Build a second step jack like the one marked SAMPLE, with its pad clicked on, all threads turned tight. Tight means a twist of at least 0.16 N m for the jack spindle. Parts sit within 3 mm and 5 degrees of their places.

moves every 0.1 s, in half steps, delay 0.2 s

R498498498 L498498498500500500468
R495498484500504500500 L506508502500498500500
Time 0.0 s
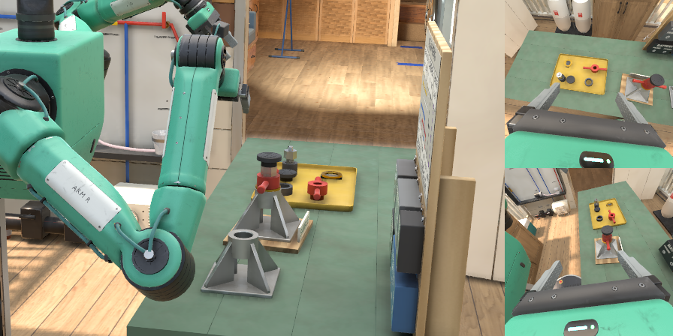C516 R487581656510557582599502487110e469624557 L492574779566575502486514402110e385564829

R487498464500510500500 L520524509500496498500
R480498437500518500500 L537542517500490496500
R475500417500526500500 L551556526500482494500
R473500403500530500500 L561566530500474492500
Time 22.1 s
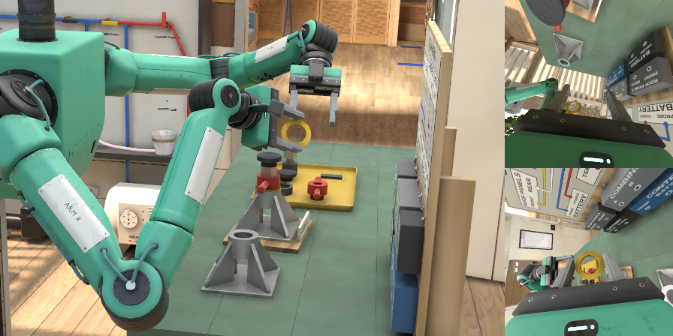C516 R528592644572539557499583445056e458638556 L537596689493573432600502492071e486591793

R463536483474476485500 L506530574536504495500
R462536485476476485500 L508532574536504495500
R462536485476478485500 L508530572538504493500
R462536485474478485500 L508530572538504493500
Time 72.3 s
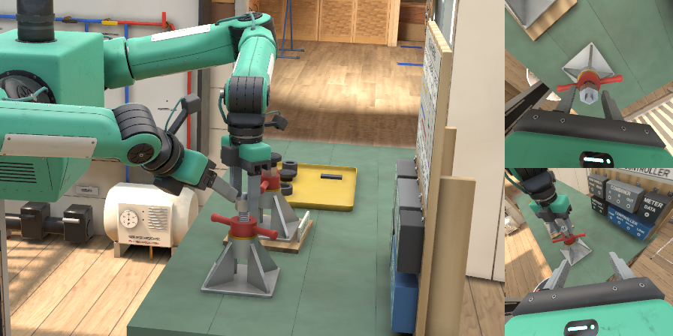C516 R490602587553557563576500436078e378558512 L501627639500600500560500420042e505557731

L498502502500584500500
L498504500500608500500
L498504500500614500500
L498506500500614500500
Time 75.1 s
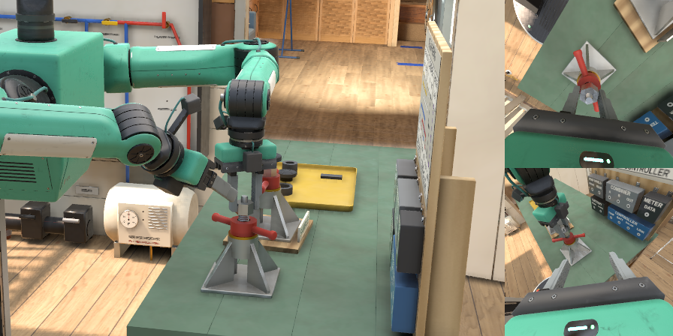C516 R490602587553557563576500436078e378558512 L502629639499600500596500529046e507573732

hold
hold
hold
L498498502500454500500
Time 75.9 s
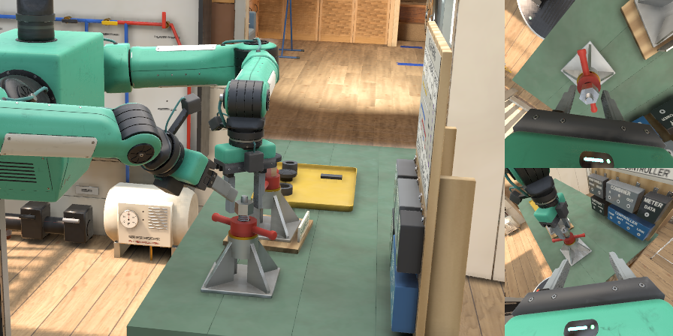C516 R490602587553557563576500436078e378558512 L502629639500600500583500556050e507572732

L496498502500386500500e500490500
L496498502498386500500
L498498502498386498500
L498500502498388498500
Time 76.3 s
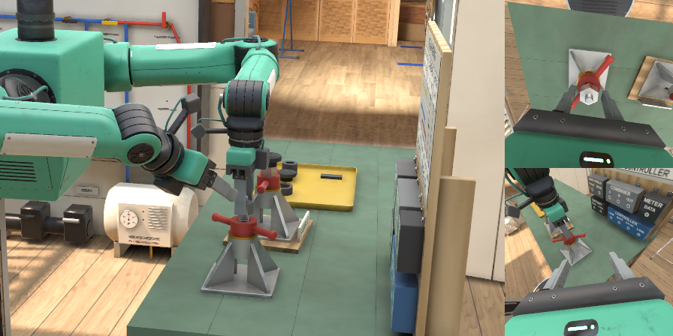C516 R490602587553557563576500436078e378558512 L501629639500600500513500599050e507571732

L498498502498386500500e498490496
L498498502498388500500
L498496502500388500500
L498498502500386500500
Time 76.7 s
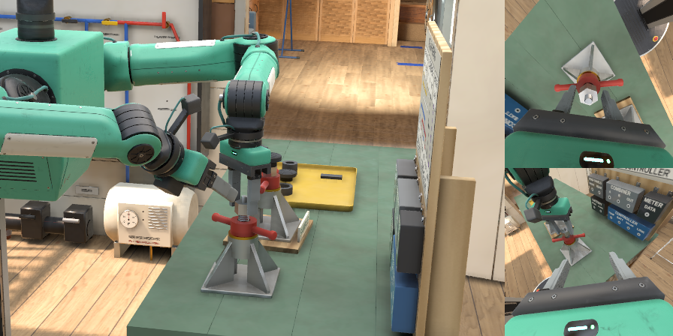C516 R490603587553557563576500436078e378558512 L501629639500600500436500577050e507569732

L498500502500386498500
L500498502498386498500
L498496502498386498500
L498498502498386500500e498484496
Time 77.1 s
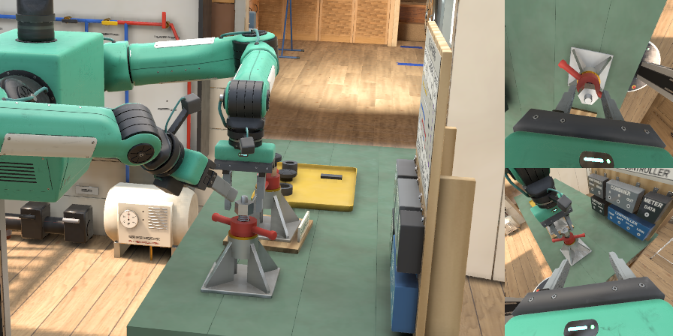C516 R490602587553557563576500436078e378558512 L501629639500600500400500505050e506567732

L498500502500386500500
L500498502500386498500
L498498502500386498500
L498498504498388498500
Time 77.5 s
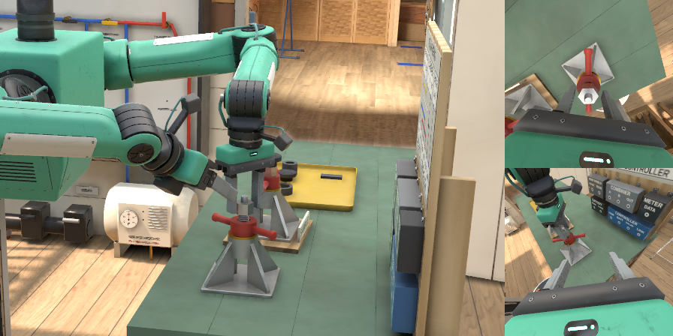C516 R490602587553557563576500436078e378558512 L501629639500600500429500429050e506564732

L498498504498388500500
L498498504498386500500
L498498502500386500500e496480494
L498498502500386500500
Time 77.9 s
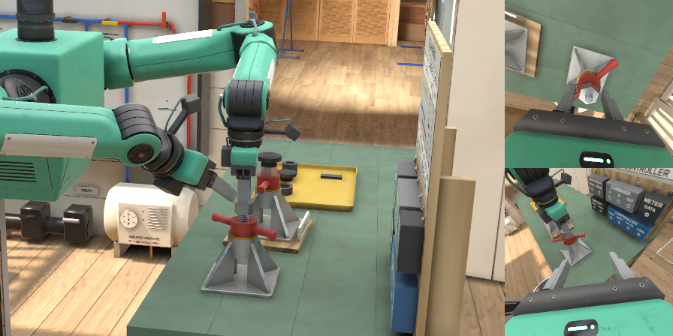C516 R490602587553557563576500436078e378558512 L501629639500600500504500400050e506562732

L498498502500392498468
L498498502500426498500
L498498504500472500500
L498500504500534500500
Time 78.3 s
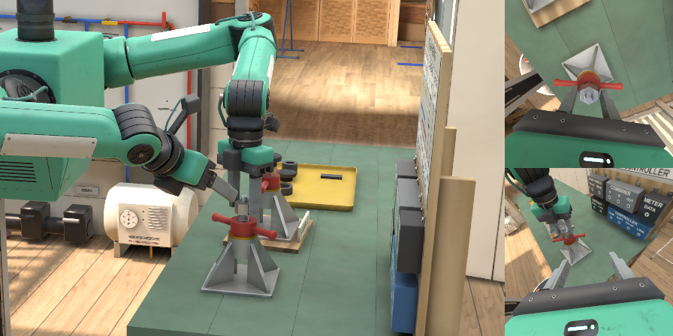C516 R490602587553557563576500436078e378558512 L501629639500600500574500433034e505557731

L498502504500586500500
L498504502500610502500
L500504502502614502500
L500506502502614502500
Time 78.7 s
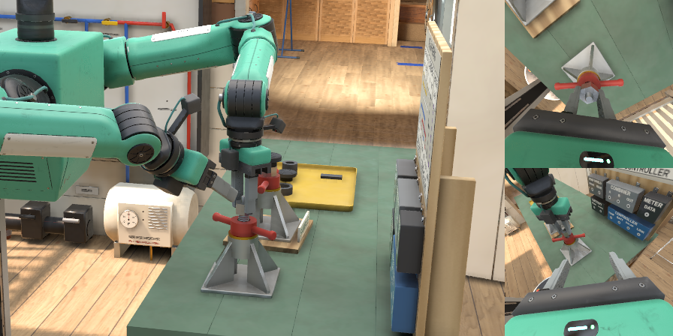C516 R490602587553557563576500436078e378558512 L501629639500600500547500412031e505558731

L498506500500614502500
L498506500500614500500
L498506500502616500500
L498506500502616502500
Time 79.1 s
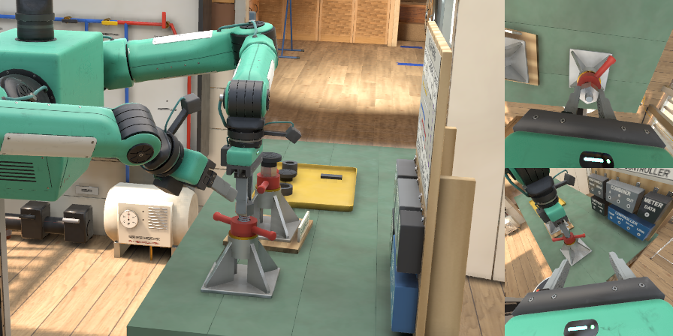C516 R490602587553557563576500436078e378558512 L501629639500600500467500405031e506562732

L498508500502614502500
L496508500500614500500
L496508500500616500500
L496508500502616502500
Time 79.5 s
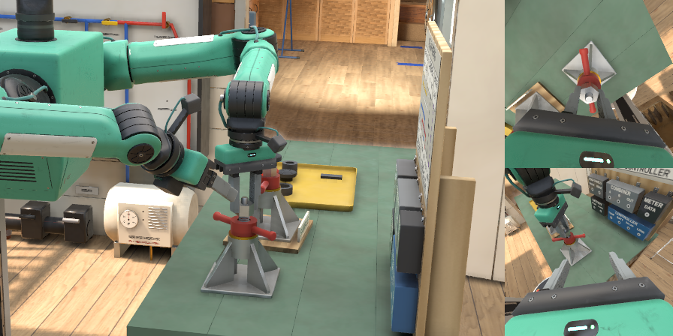C516 R490602587553557563576500436078e378558512 L502629639500600500408500460031e506566732

L496508500502614502500e500508492
L496508500500614500500
L496508500500614500500
L496508500502616500500
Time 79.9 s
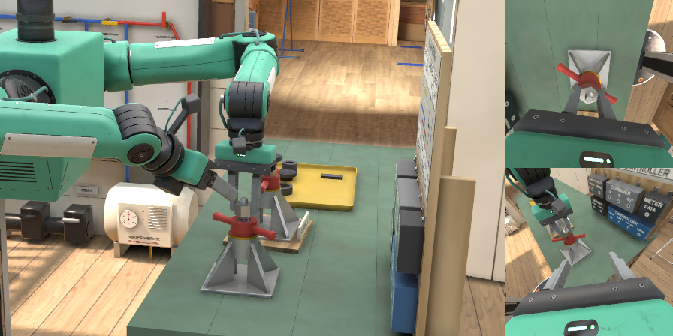C516 R490602587553557563576500436078e378558512 L502630639500600500409500541031e507568732

L496508500502616500500
L496508502500614500500
L496508502500616502500
L496508502502616500500
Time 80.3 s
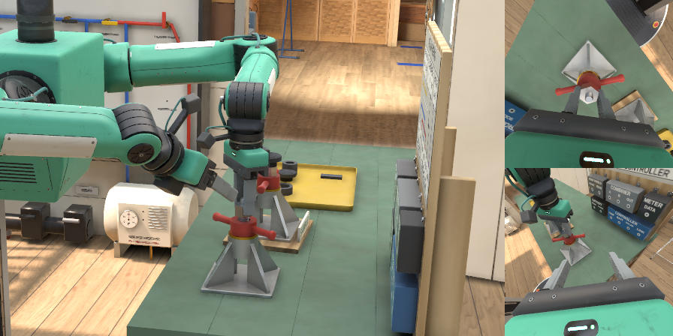C516 R490602587553557563576500436078e378558512 L502630639500600500469500595031e507570732

L496508502502616500500
L496506502500614500500
L496506504500614500500
L496506504500616500500
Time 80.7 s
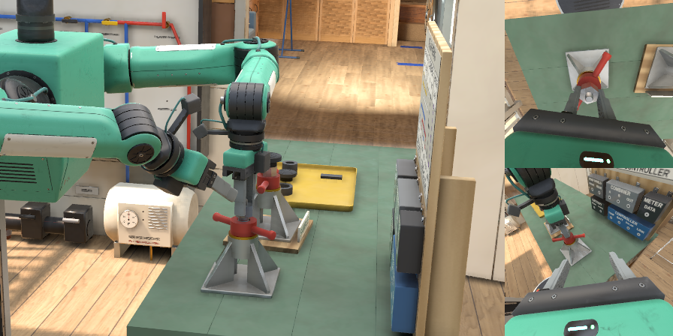C516 R490602587553557563576500436078e378558512 L502630639500600500550500587031e507572732

L498506504502608500519
L498504504502568500500
L498496502500526500500
hold
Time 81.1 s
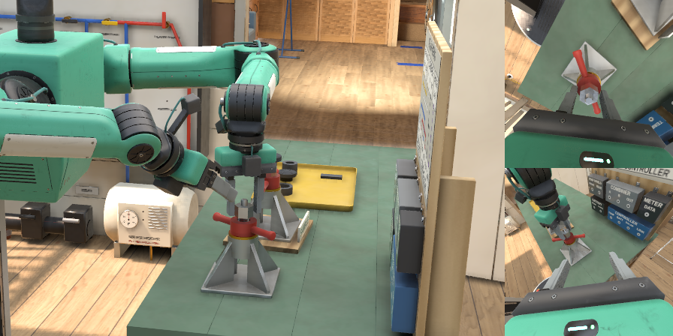C516 R490602587553557563576500436078e378558512 L502631639500600501596500527050e507574732

hold
hold
L498498502498454498500e500494500
L498498502498408498500
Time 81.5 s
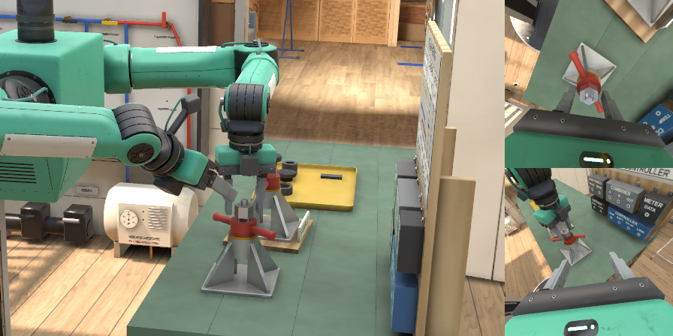C516 R490602587553557563576500436078e378558512 L502631639500600500598500522050e507574732

L498498504500388498500
L498500504500386500500
L498498502498386500500e500494500
L498498502498388500500
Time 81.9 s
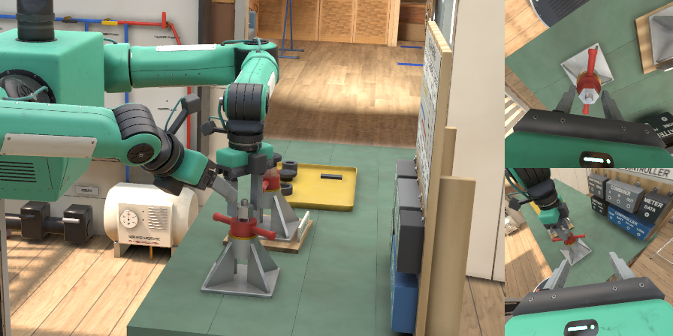C516 R490602587553557563576500436078e378558512 L502631639500600501566499575050e507572732

L496498502500388498500
L496500500500386498500
L498498500498386500500e498488494
L498498502498388500500
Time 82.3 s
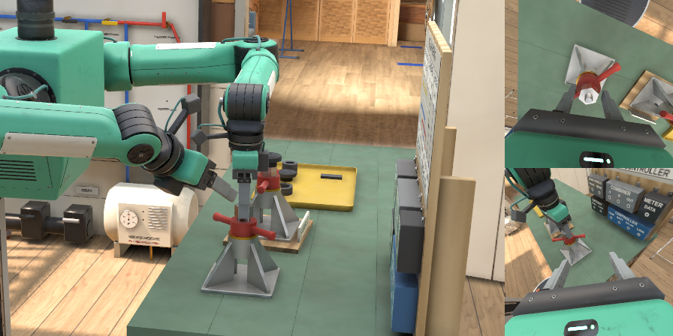C516 R490602587553557563576500436078e378557512 L501631639500600501489499599050e507571732

L498498504498388498500
L498498502498386498500
L498498502498386500500
L498498500500386500500
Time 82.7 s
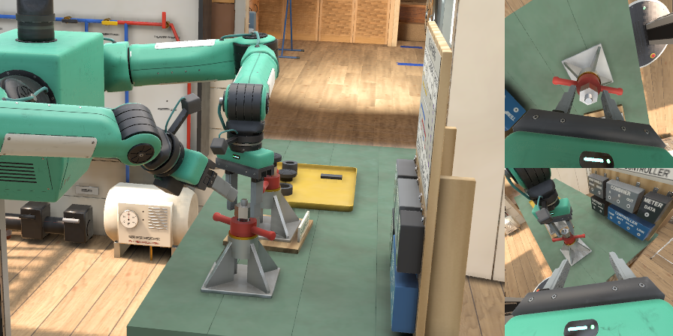C516 R490602587553557563576500436078e378558512 L501631639500600500420500559050e507569732

L498498502500388500500
L498498502500388498500
L500498504498386498500e498484498
L500498502498386498500
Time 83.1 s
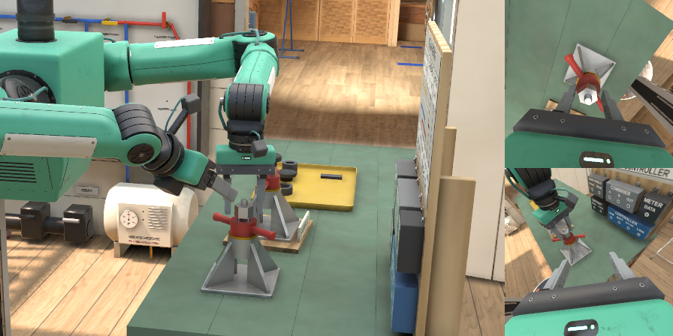C516 R490602587553557563576500436078e378558512 L501631639499600500402499481050e506567731

L498498502498388498500
L498500502500388500500
L498498504500386500500
L498498504500386500500
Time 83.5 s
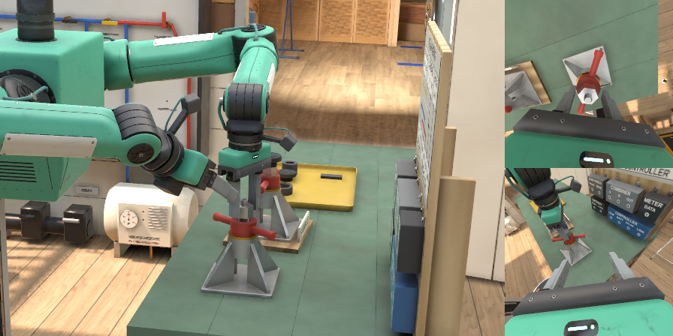C516 R490602587553557563576500436078e378558512 L501631639500600500448500415050e506564731

L498498504498388498500
L498498502498388498500e496480496
L498498502500386500500
L498498502500392500468
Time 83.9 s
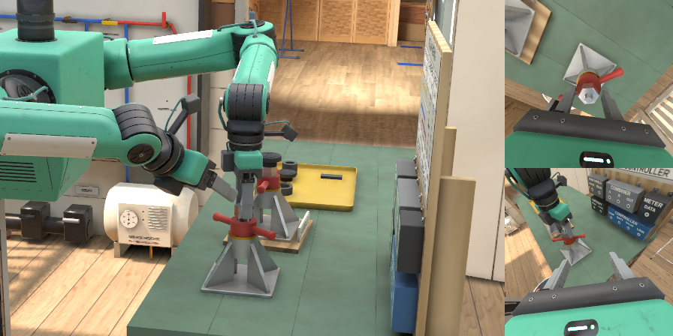C516 R490602587553557563576500436078e378558512 L501631639500600500527500404050e506562731

L498498502500426500500
L498498504500472500500
L498500504500534500500
L498502504500584500500
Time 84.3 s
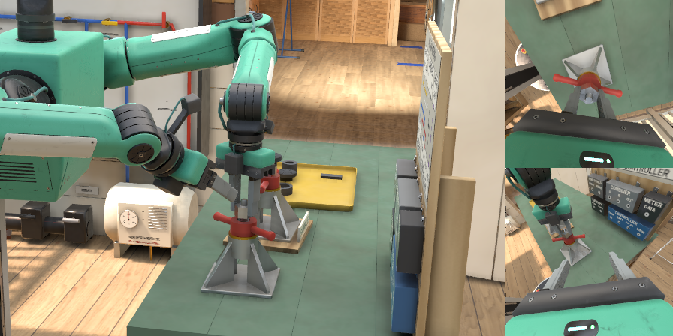C516 R490602587553557563576500436078e378558512 L501631639500600500579500439031e505558730

L498502502500608500500
L498504502500614500500
L498504502500614500500
L498506502502614500500
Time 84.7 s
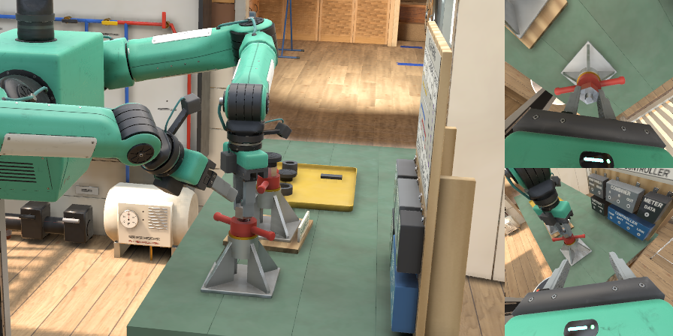C516 R490602587553557563576500436078e378558512 L501631639500600500532500405031e505560731

L498506500502614502500
L498506500502614502500
L498506500502614500500
L498506500500614500500
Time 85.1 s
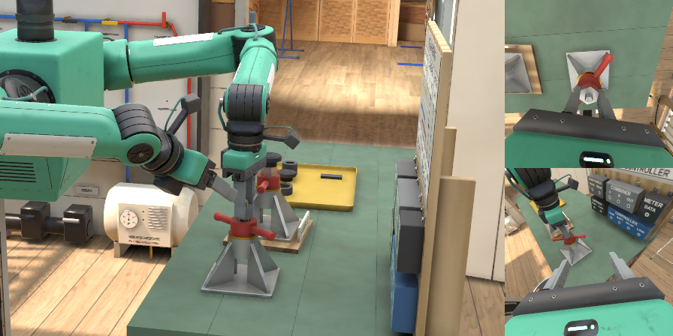C516 R490602587553557563576500436078e378558512 L501631639500600500452500412031e506564732

L498506500502614502500e502514500
L496506500502614502500
L496506500502614500500
L496506502500614500500
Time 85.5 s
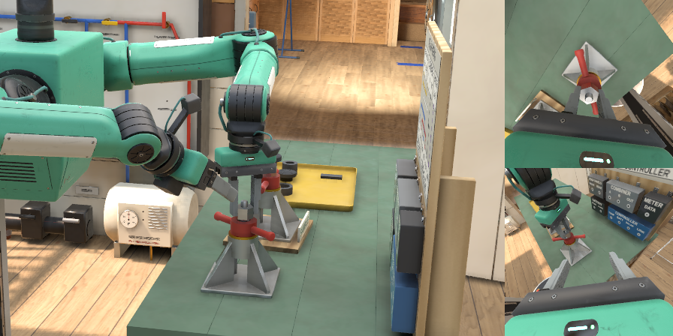C516 R490602587553557563576500436078e378558512 L502631639500600500403500475031e506567732

L496506502500614502500
L496506502502614502500
L496506502502616500500
L496506502502614500500
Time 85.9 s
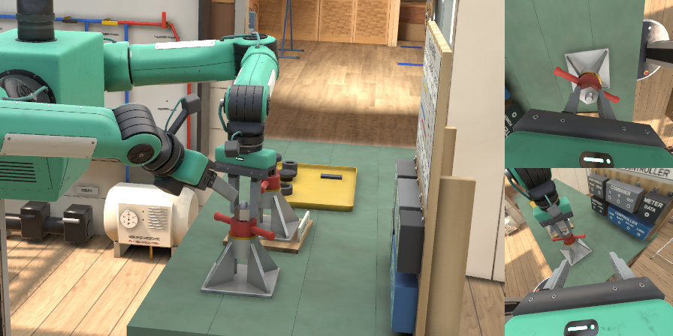C516 R490602587553557563576500436078e378558512 L502631639500600500416500554031e507569732

L496506502502614500500e500504494
L496506502502614500500
L496506502502614500500
L496506504502614500500
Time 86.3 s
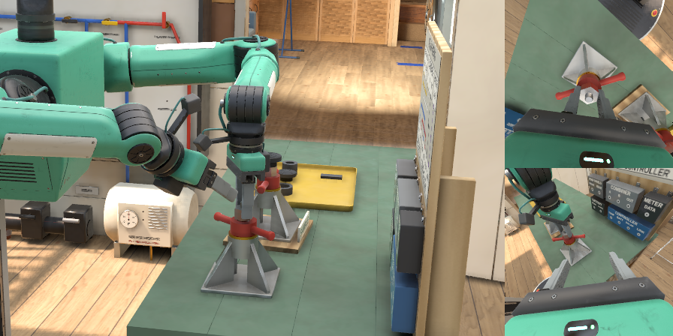C516 R490602587553557563576500436078e378558512 L502632639500600500483500599031e507571732

L498506504500614500500
L498506504500614500500
L498506504502614500500
L498506504502606500519
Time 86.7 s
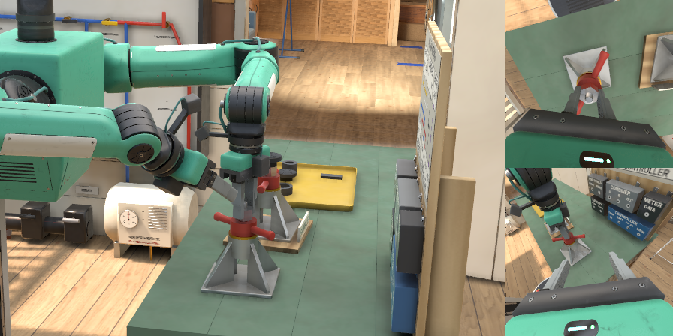C516 R490602587553557563576500436078e378558512 L502632639499600500561501579031e507572732

L498502504500568498500
L498498504500526498500
L498494502
hold
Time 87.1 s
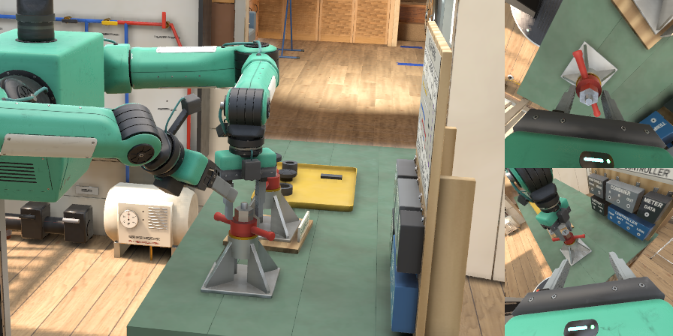C516 R490602587553557563576500436078e378558512 L502633639500600500595500530050e507574732

hold
hold
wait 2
L498496502500456500500
L498494502498410500500
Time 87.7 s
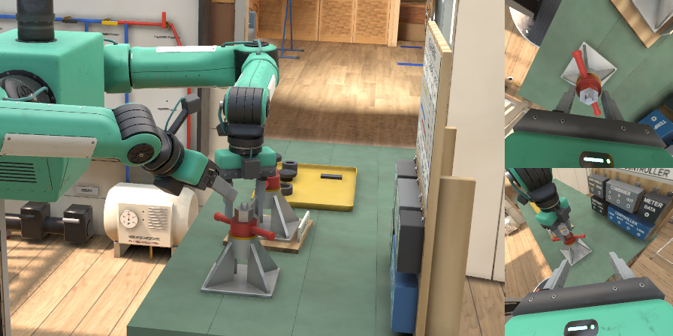C516 R490602587553557563576500436078e378558512 L502632639500600500595500530050e507573732

L498496502498388498500e500490500
L496498502500388498500
L496498502500388500500
L498500502498388500500
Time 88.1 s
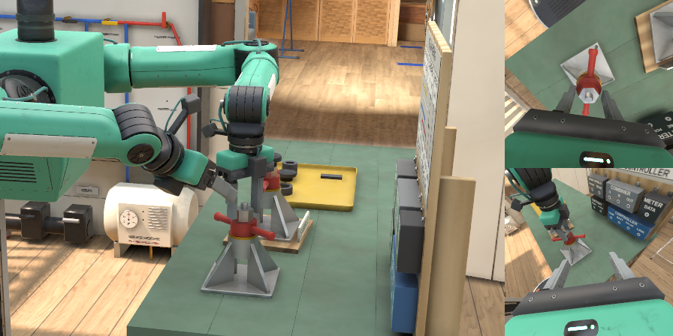C516 R490602587553557563576500436078e378558512 L502632639500600500568500573050e507572732

L498498502498388498500e498488496
L498498502500388498500
L498496502500388500500
L498496500498388500500
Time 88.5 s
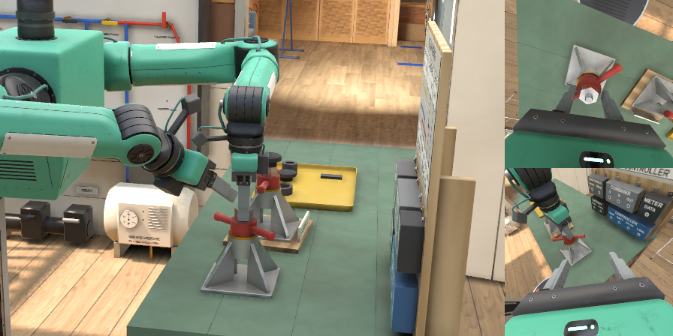C516 R490602587553557563576500436078e378558512 L501632639500600500493500600050e507570732

L498500502498388498500
L498500502498388498500
L498498502498388498500
L498498502500388500500
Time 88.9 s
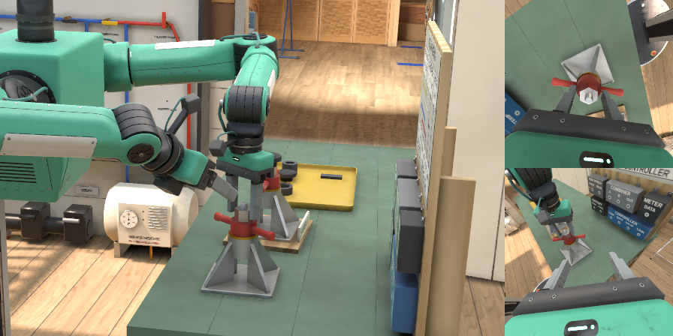C516 R490602587553557563576500436078e378558512 L501632639500600500422500562050e507569732

L498498502500388500500e498484494
L498498502498388498500
L498498502498388498500
L500498504498388500500
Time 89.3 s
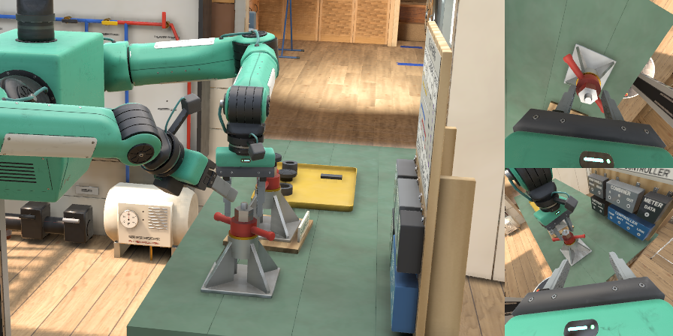C516 R490602587553557563576500436078e378558512 L501632639499600500401500485050e506567731

L500498504500388500500
L498498502500388500500
L498498502500388498500
L498498502500388498500
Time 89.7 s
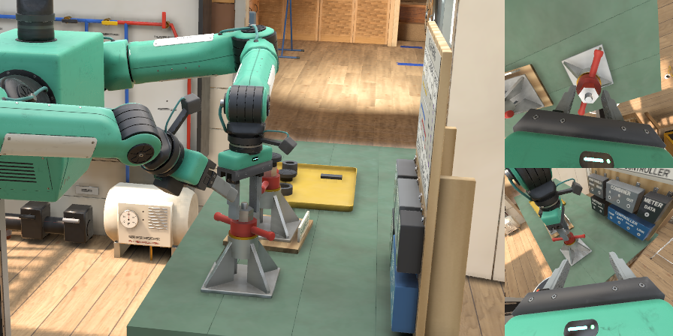C516 R490602587553557563576500436078e378558512 L502632639500600500443500418050e506564731

L498498502498388498500e496480494
L498498504498388498500
L498498504498388500500
L498498504500394500469
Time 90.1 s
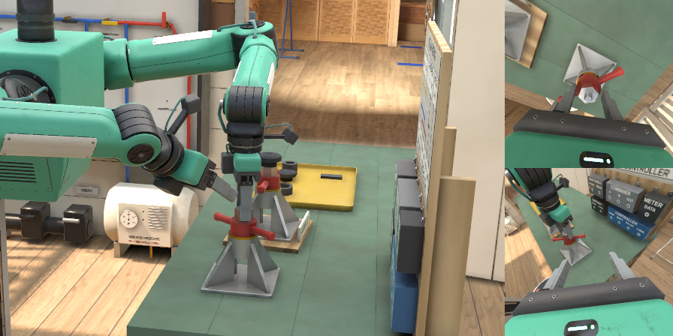C516 R490602587553557563576500436078e378558512 L501632639500600500521500402050e506561731

L498498502500428500500
L498498502500464500500
hold
hold
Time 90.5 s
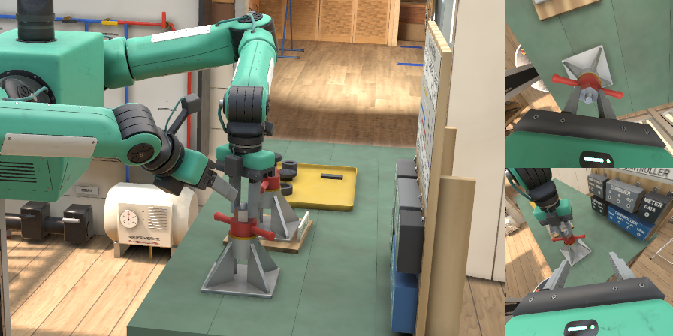C516 R490602587553557563576500436078e378558512 L502632639500600500580500440031e505558730

hold
L498500502498504500500
L498500502498524500500
L498502502500548500500
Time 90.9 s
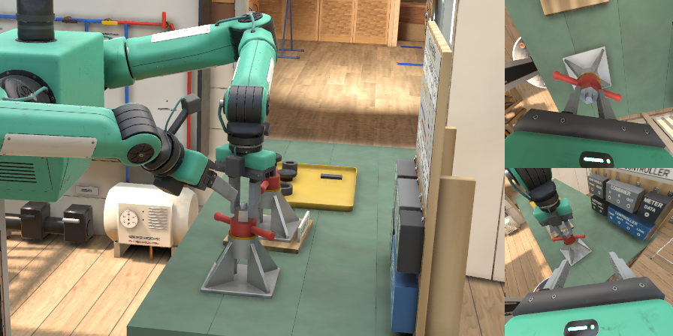C516 R490602587553557563576500436078e378558512 L502632639500600500583500444031e505558730

L498504502500560500500
L498506502500560500500
L498512502500552502500
L498518502500546502500
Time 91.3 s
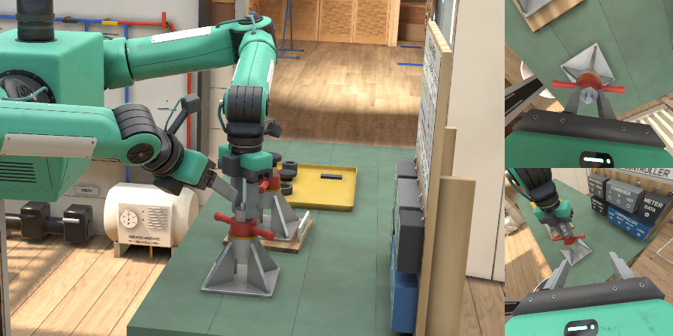C516 R490602587553557563576500436078e378558512 L502632639500600500560500420031e505559731

L498526502500542502500
L498530502500544502500
L498532502500560502500
L498532502502576502500
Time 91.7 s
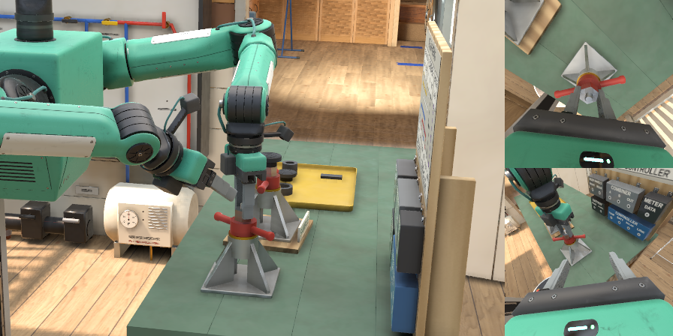C516 R490602587553557563576500436078e378558512 L502632639501600500530500405031e506561731

L498532502502584502500
L498532502502586502500
L498532502502588502500
L496532502502588502500
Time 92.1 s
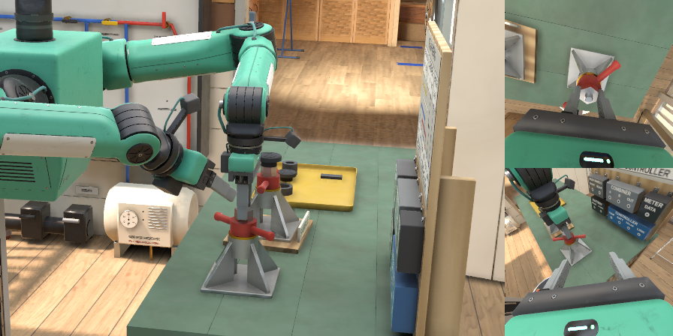C516 R490602587553557563576500436078e378558512 L502632639500600500478500402031e506563731

L496532502502588502500e502516494
L496530502502582502500e502516496
L496530502502554500500
hold
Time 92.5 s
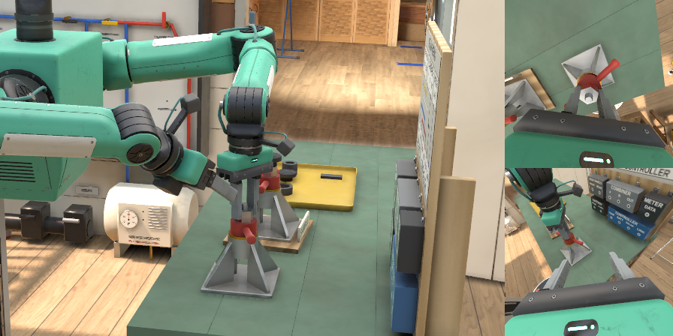C516 R490602587553557563576500436078e378558512 L502632639500600500425500434031e506565731

hold
hold
L496516502500518502500
L496504502500530502500
